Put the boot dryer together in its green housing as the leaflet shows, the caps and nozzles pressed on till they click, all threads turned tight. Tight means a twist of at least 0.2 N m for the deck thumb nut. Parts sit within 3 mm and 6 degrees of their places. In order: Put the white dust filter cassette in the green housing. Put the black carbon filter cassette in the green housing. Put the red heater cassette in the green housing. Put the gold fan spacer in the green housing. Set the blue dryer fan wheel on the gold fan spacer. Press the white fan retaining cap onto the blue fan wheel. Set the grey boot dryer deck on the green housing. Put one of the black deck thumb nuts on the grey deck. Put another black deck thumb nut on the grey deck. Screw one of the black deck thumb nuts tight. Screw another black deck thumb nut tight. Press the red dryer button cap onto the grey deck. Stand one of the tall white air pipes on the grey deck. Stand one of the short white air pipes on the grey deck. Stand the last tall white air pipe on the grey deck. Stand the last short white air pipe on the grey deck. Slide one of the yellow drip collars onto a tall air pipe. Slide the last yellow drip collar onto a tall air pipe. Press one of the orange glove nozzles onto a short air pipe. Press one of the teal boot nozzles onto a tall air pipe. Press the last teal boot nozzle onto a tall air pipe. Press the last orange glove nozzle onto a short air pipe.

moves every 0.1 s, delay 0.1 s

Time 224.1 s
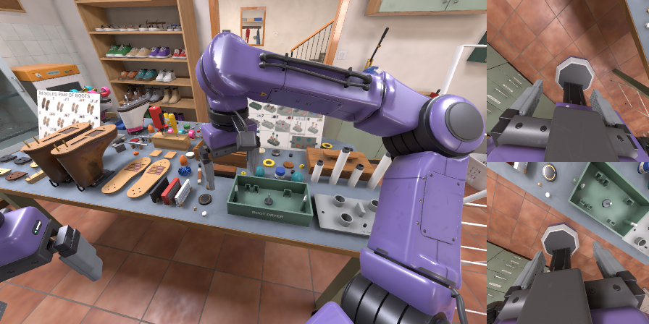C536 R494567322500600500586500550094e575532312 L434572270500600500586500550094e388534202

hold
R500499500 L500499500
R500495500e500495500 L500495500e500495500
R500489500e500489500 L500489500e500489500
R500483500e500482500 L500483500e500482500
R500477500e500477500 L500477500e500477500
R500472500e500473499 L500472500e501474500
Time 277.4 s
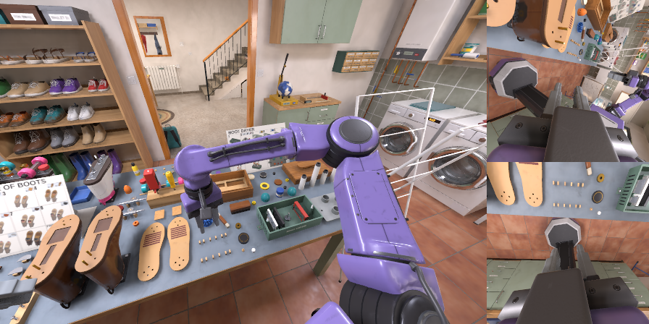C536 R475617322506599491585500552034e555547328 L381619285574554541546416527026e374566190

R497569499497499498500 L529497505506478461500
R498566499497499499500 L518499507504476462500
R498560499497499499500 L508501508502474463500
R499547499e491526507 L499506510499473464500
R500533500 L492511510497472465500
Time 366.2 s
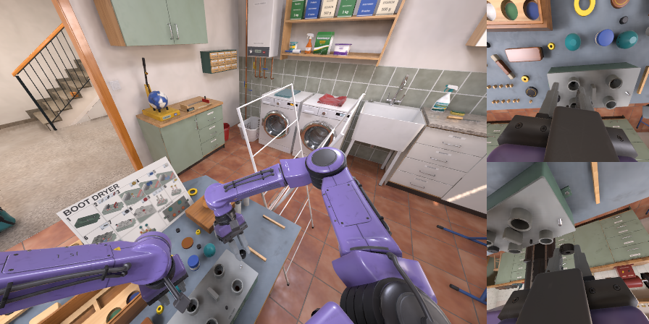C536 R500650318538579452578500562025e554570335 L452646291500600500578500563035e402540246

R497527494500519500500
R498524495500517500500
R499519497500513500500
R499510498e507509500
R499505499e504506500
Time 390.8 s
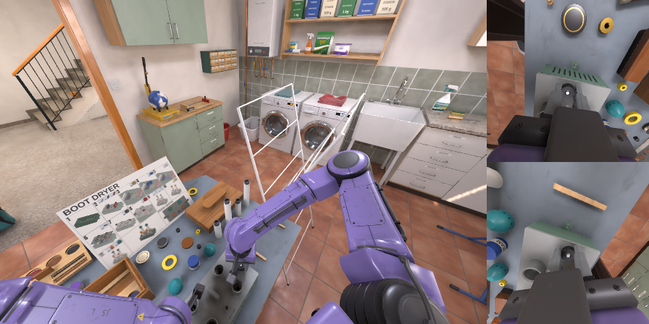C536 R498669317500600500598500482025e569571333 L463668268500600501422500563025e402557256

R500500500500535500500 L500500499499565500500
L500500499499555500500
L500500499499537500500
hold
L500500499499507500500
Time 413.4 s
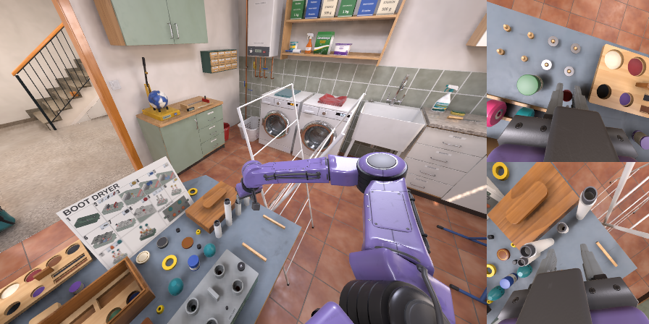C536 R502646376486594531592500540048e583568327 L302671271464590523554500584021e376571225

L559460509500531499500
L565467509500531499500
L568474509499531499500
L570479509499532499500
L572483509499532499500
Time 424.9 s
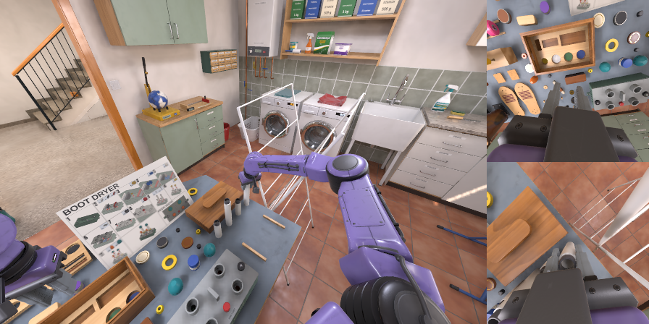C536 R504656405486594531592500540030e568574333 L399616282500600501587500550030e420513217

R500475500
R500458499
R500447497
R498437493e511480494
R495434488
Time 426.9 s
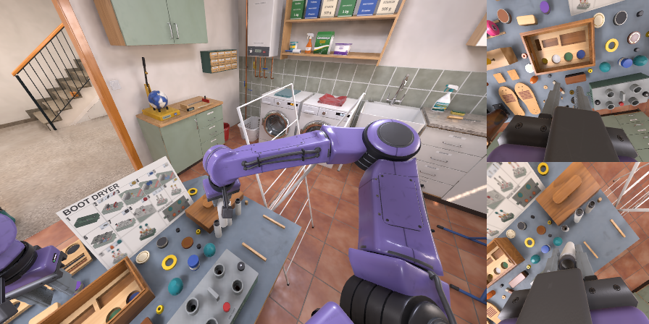C536 R480612342486594532592500540030e572547324 L399616282500600500587500550030e420513217

R476517434e459483498
R476518435e454483496
R476518435e449482493
R476519435e445484490
R476520436e442487486
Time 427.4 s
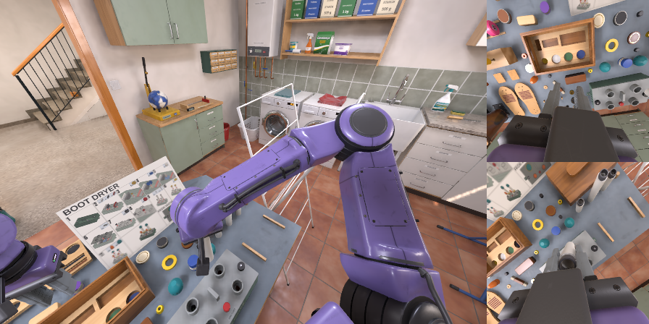C536 R469620312487594532592500540030e549537322 L399617282500600501587500550030e420513217

R477521439e442490483
R479521446e445494482
R484519458e456498485
R489516472e469501490
R495511485
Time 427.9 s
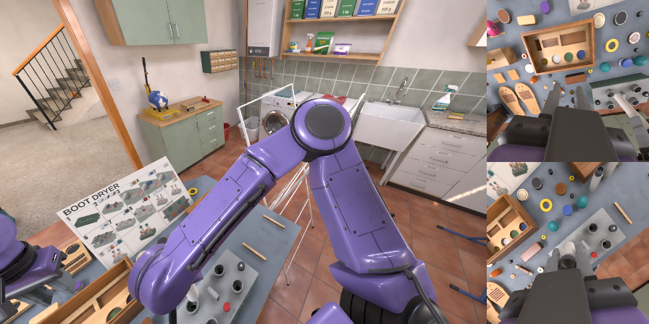C536 R462628293487594532592500540030e531535317 L399617282500600501587500550030e421513217

hold
hold
R500500499
hold
hold
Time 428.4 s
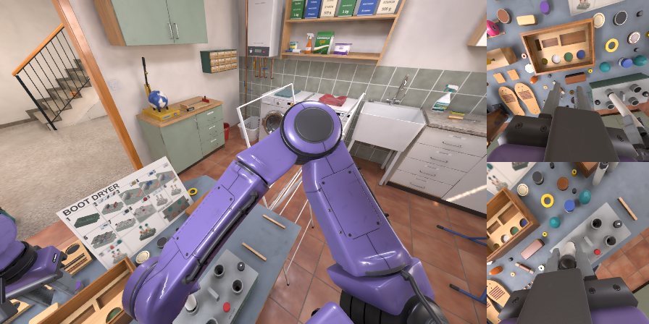C536 R461630290486594531592500540030e527535315 L399617282500600501587500550030e420513217

R500501500
R500503500
R500505500
R500506499
R500507499
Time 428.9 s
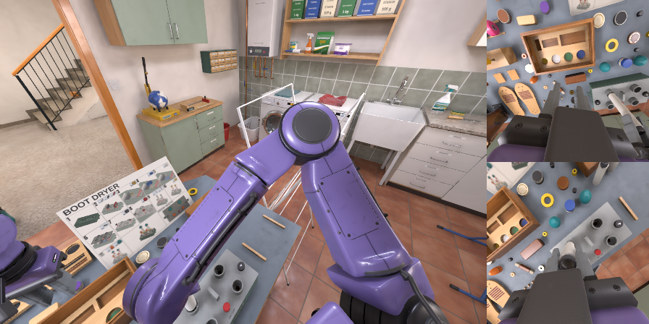C536 R461631290486594531592500540030e526536315 L399617282500600501587500550030e420513217

R500507499
R501507500
R500506500
R500507500
R500507500
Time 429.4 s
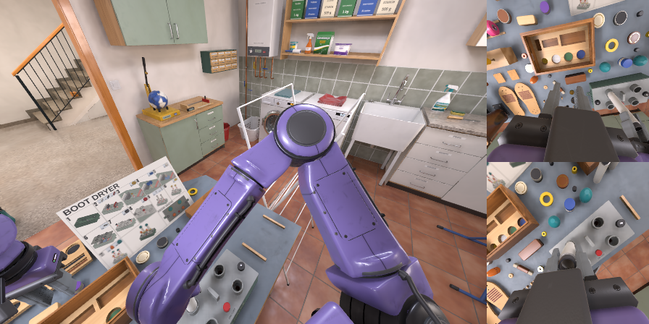C536 R461634290486594531592500540030e524536315 L399617282500600501587500550030e420513217

R500507500
R500506500e497505502
R500506500e497505502
R500507500e497505502
R500507500e496504501
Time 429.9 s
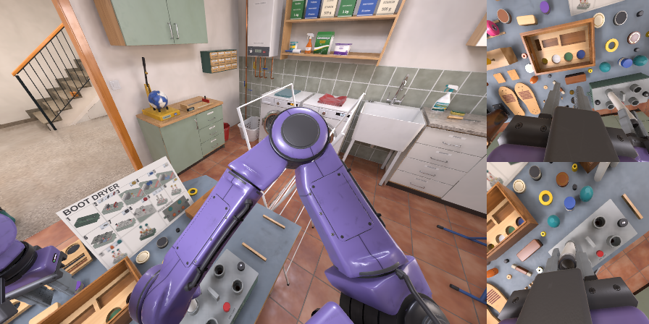C536 R461637290486594531592500540030e523538315 L399617282500600501587500550030e420513217

R500507500e496504501
R500505500
hold
hold
hold
R501500500500500500510
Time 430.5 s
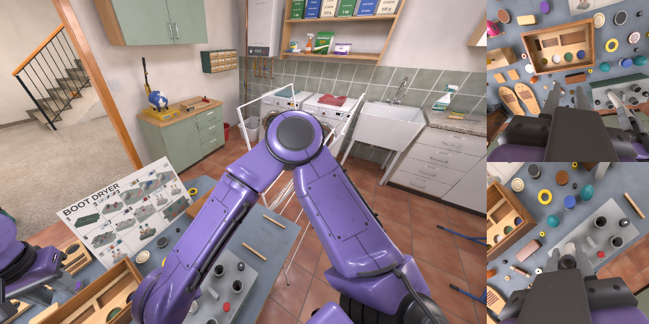C536 R461639290486594531592500540030e522539316 L399617282500600501587500550030e420513217

R501498500
R500487500
R500475500
R500462499e520485498
R501457502499499499500e526486501
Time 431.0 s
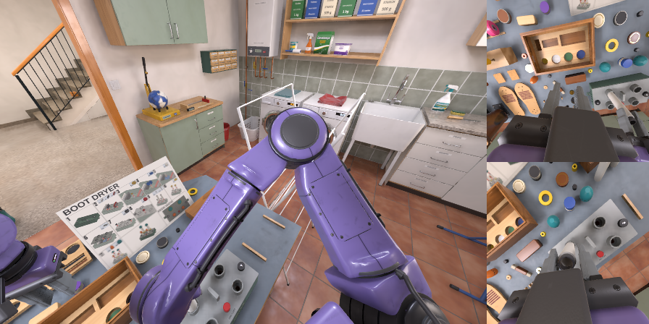C536 R461634290486594531592500540040e525536315 L399617282500600501587500550030e421513217

R503460516495495497500e537499514
R505470534490492495500e545513525
R507490550487489493500e545530534
R509507559486488492508e539539534
R510522563486487491500e530544530
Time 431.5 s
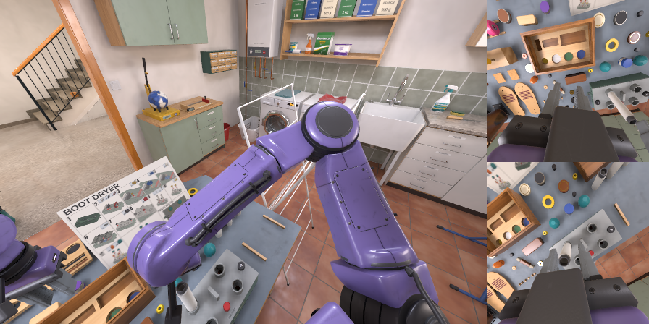C536 R462622301489597520587500549043e542542325 L399616282500600501587500550030e420513217

R511529562486487491500e522543524
R511532560487487490500e513541519
R511533559487488490500e504538515
R511534560488488489500e495536512
R511535560488488489500e487534509
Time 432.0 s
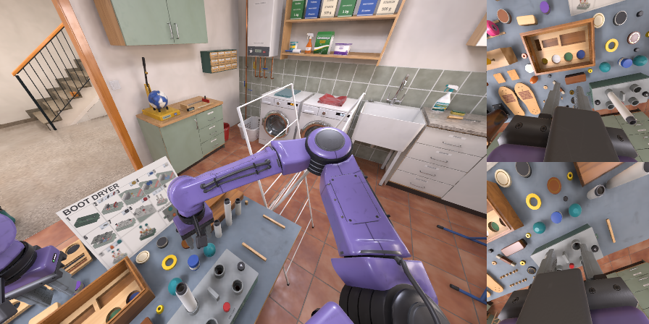C536 R466632324500600500578500562048e547556332 L399616282500600501587500550030e420513217

R511536559489487489500e480533506
R510537557489487489500e472533503 L500500500
R510536554490487489500e467533500
R509534548492489489500e463533497
R506529536494491491500
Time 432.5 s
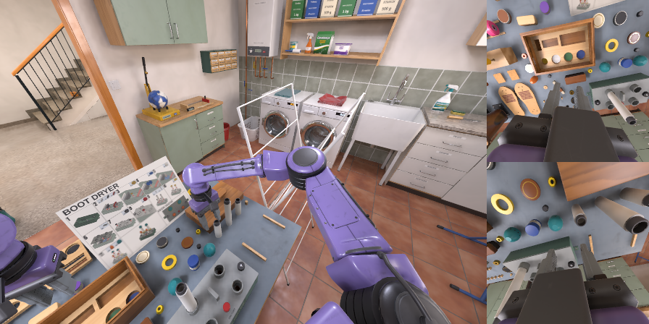C536 R471648350519597483565501576048e536573334 L399616282500600501587500550030e421513216

R504523523496494493500
R501514511498496496500
hold
hold
hold
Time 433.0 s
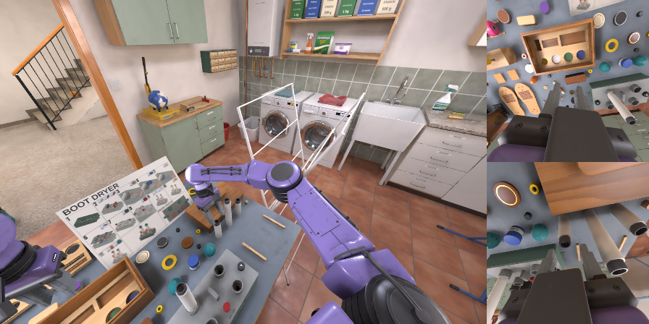C536 R473656358528594479559500581048e529579332 L399616282500600501587500550030e421513216

hold
hold
R500506497
R501514495
R501522495
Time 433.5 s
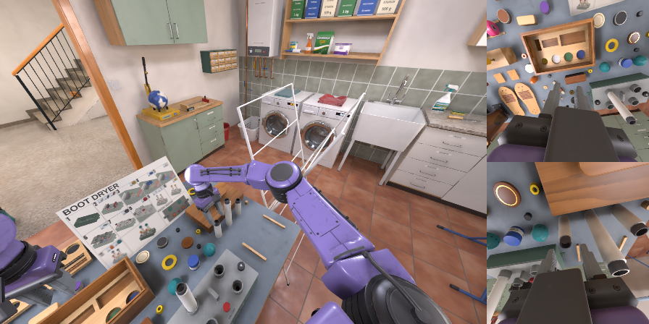C536 R473657358528594480559500581048e529579332 L399616282500600501587500550030e421513216

R501526497
R500528499
R500529500e495519497
R500524500
R500519500
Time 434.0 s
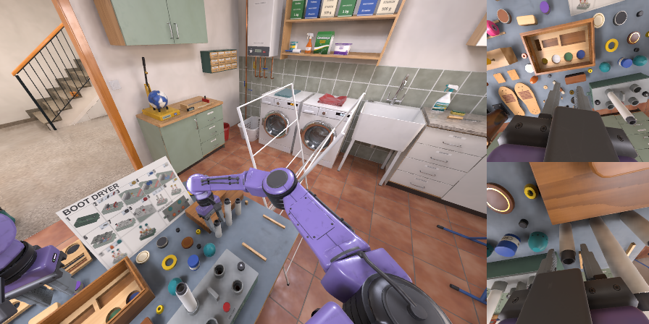C536 R473668357528594479559500581048e527584332 L399616282500600501587500550030e421513216

R500511500
hold
hold
R500500500500500500460
R500500500500500500460
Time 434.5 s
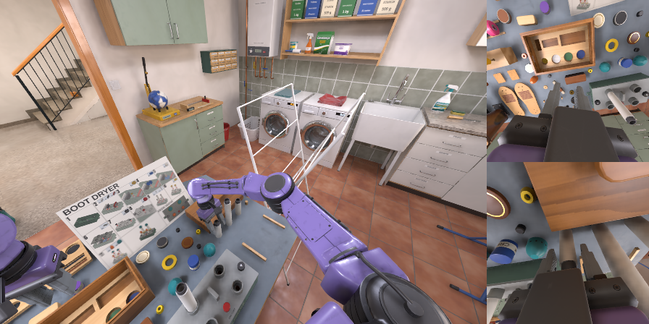C536 R473672357528594480559500581048e526588331 L399616282500600501587500550030e420513217

R500500500500500500460
R500500499500500500490
R500500499500500500490
R500500500500500500490
hold
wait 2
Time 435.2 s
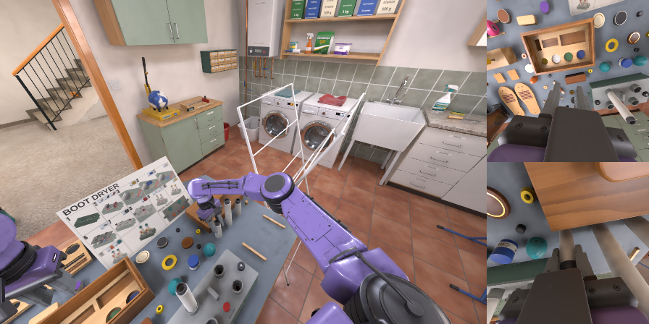C536 R473672357528594480559500581030e526588331 L399616282500600501587500550030e420513217

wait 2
R500488500
R500475498
R501460491500504501500
R502453480500509500500e523467507
R503455462500514500500e529465507
R504460447499518500500e530468506
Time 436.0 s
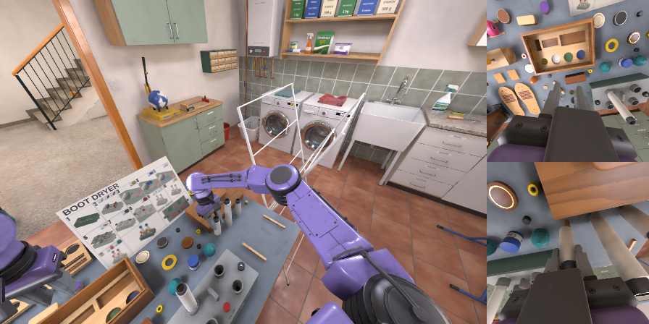C536 R473661354527594479562500579030e530580333 L399616282500600500587500550030e421513216

R504466437499520500500e530467503
R505469433499521500500e527470501
R505471432499521499500e524473499
R505471431499521499500
R504472431499521500500
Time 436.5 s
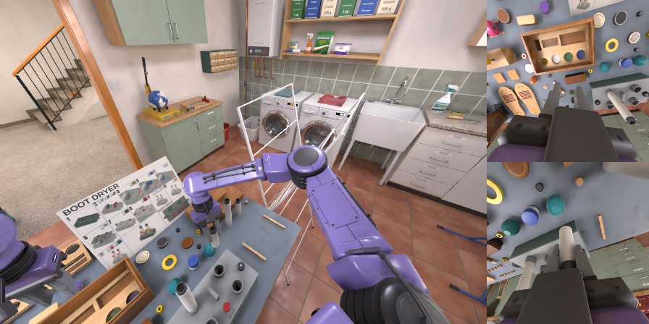C536 R475646328519594473582500557030e544565334 L399617282500600500587500550030e420513217

R504472431499521500500e516474494
R504472431498521500500e514475493
R505471431498521500500e511475492
R505471431499521500500e507473490
R504474432499521500500e504473489
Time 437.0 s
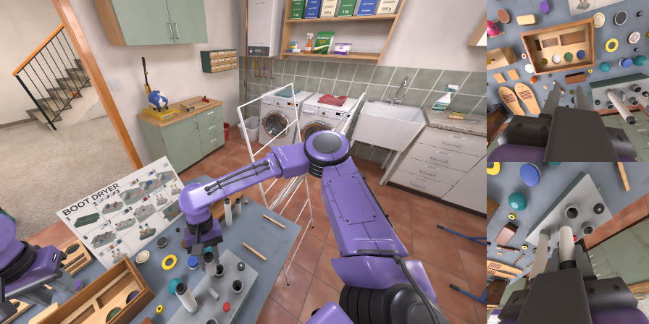C536 R476635302511594468594500533030e549556332 L399616282500600501587500550030e420513216

R504489434499521500500e496479490
R503507440499521500500e488486493
R502529457499520500500e483498498
R500543476499518500500e481507502
R500544491499514500500e484512504
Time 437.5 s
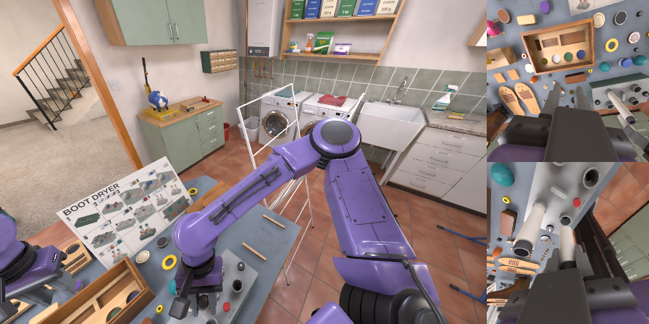C536 R478635276501594467600500501030e545549329 L399617282500600501587500550030e420513217

R499535497500510500500e487509503
R500521499500506501500
hold
hold
R500500500
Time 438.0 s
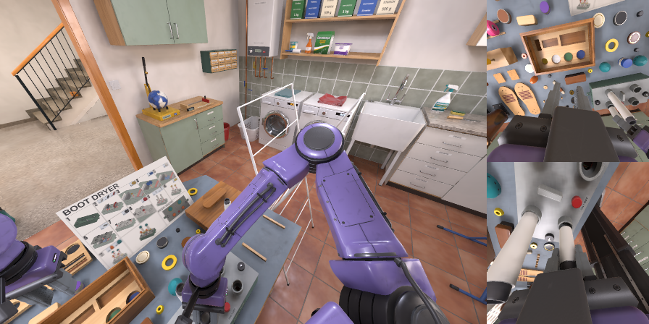C536 R478646274496594466599500490029e542551329 L399617282500600501587500550030e420513217

hold
hold
R500501501
R500503501
R500505501
R500506500
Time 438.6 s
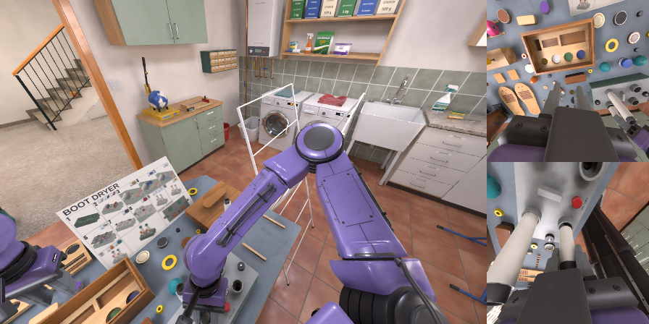C536 R477647275496594466599500490029e542552329 L399616282500600501587500550030e420513217

R500507500
R500507500
R500507500
R500506500
R500506500
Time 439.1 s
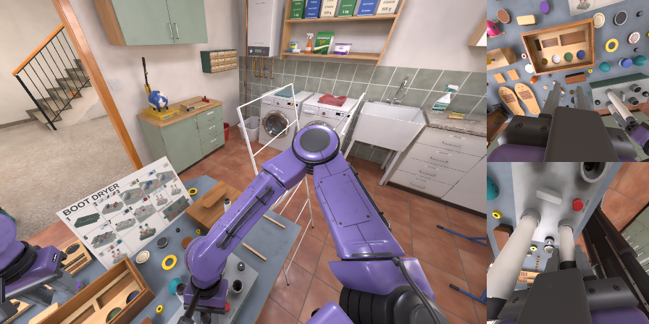C536 R478649275496594466599500490029e540552330 L399616282500600501587500550030e420513217

R500506500
R500507500
R500507500
R501507500
R501506500e498505501
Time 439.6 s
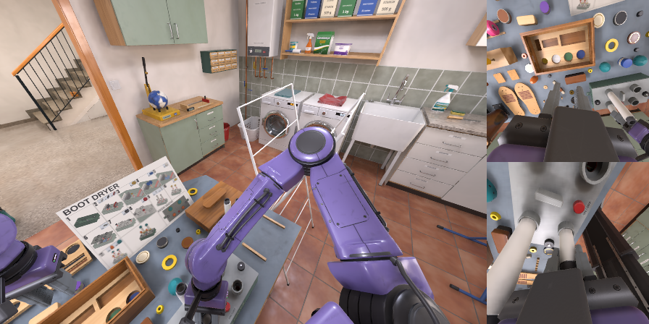C536 R477652275496594466599500490029e539554330 L399616282500600501587500550030e420513217

R500506500e498506502
R500506500
R500505500
hold
hold
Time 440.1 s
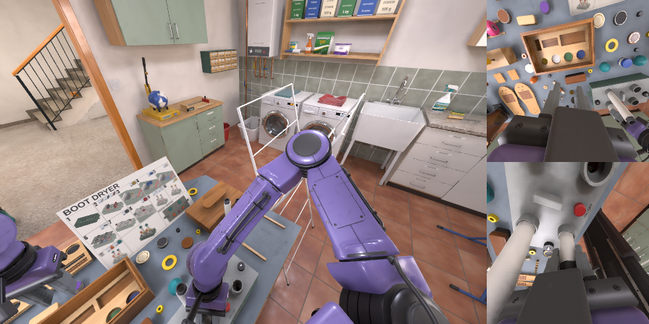C536 R478655275496594466599500490029e538556330 L399617282500600501587500550030e420513217

R500501500
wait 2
R500500500500500500510
R500497500
R500488500
R500475500
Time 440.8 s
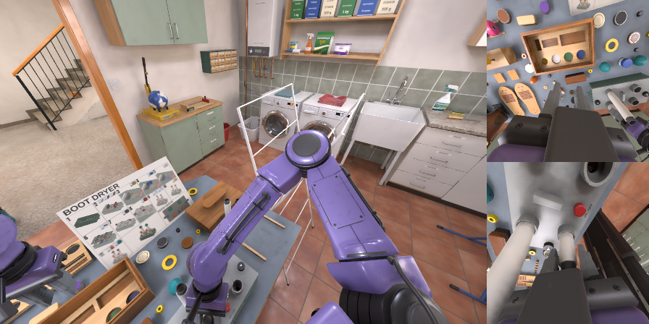C536 R478654275496594466599500490039e538555330 L399617282500600501587500550030e420513217

R500464500e516483495
R501456501501499500500e520481494
R501451511503496499500e525480494
R502450524504493499500e528482493
R503461542505491499500e528490496
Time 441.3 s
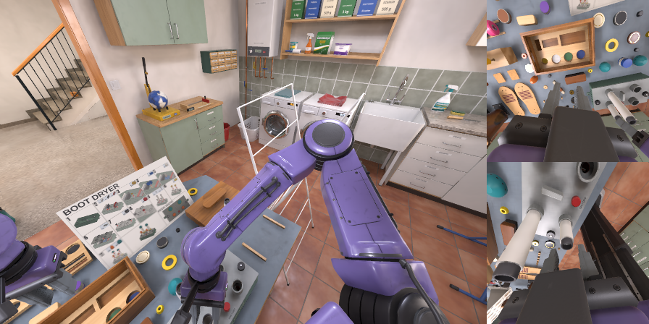C536 R478638277497595468600500492039e545549328 L399616282500600501587500550030e420513217

R503477556506491500500e527499500
R504491566506490500500e522507503
R504500571507490500508e517511504
R504504572507490500500e513511504
R504505572507490500500e511513505
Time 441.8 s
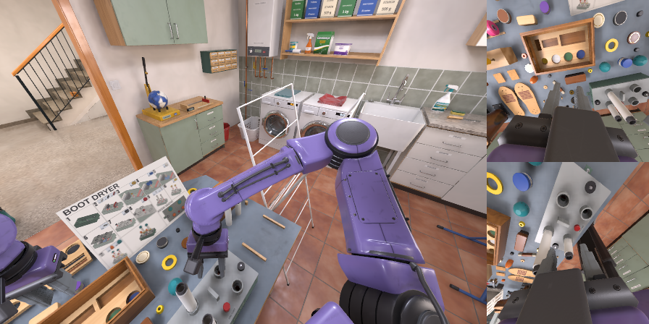C536 R479631303501597477600501507047e557549328 L399616282500600501587500550030e420513216

R504505572507490500500e508512505
R504505572507490500500e505513505
R504506573507490500500e503512505
R504505573507491501500e501513505
R504505573508491501500e499513505
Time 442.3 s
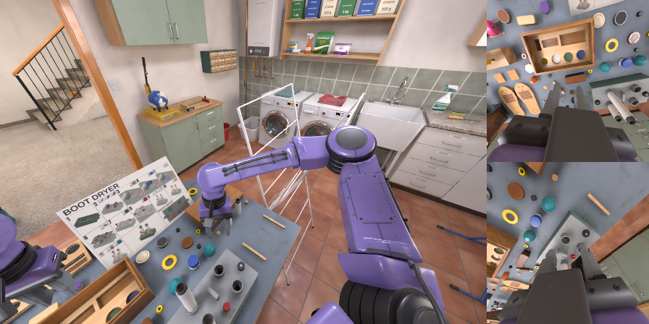C536 R480632330503599485598500520047e559553330 L399616282500600501587500550030e420513217

R504505572508490501500e497514505
R504506572507490502500e494516506
R503506571507490502500e491516506
R503509567507491502500e489516506
R503513560507492502500e488517506
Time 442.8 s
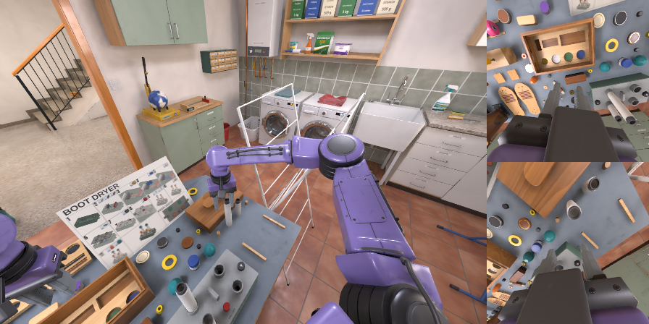C536 R482634359501600494594501533047e558559332 L399616282500600501587500550030e420513217

R502516544505493501500
R501517528504495501500
R500513513
hold
hold
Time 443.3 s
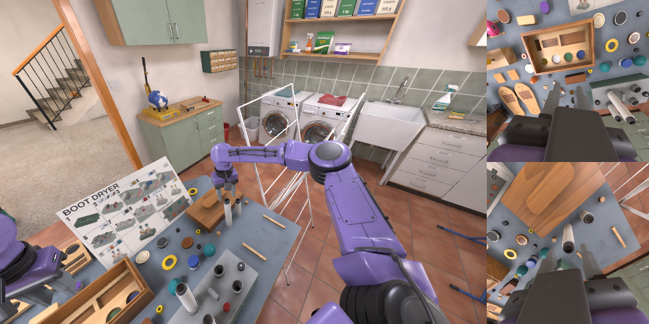C536 R482640374500600499592500540047e554564334 L399617282500600501587500550030e420513216

hold
hold
R501508499
R502515497
R502524496
R501528498
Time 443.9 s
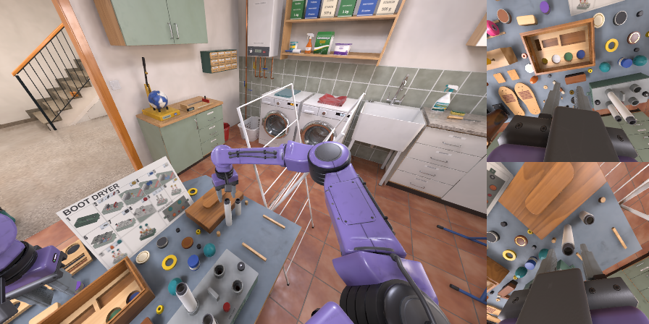C536 R483643373500600500592500540047e554566334 L399617282500600501587500550030e420513217

R500531499e496516503
R500530500
R500526500
R500520500
R500513500
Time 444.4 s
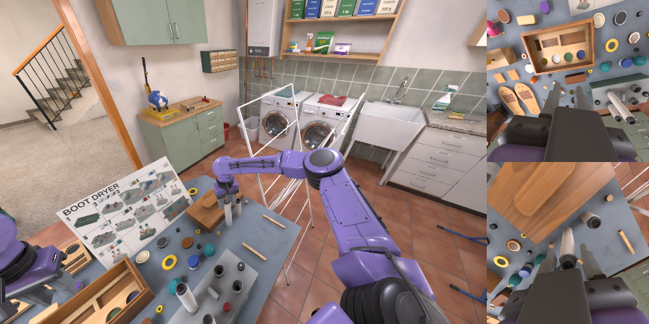C536 R483655373500600500592500540047e552571335 L399616282500600501587500550030e420513216

R500506499
hold
R500500499500500500460
R500499500500500500460
R500499500500500500467
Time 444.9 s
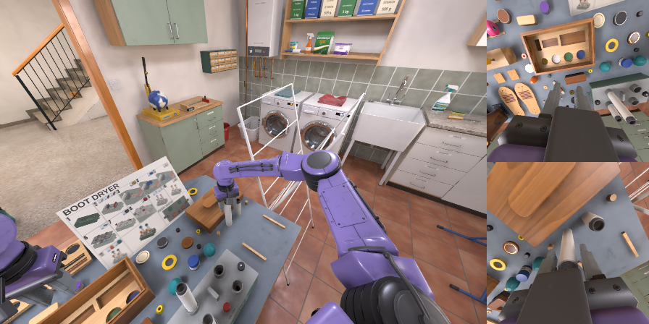C536 R483657373500600500592500540029e552572335 L399616282500600501587500550030e420513217

hold
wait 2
R500488500
R500475499
R500459495e509481497
R499450487e513477495
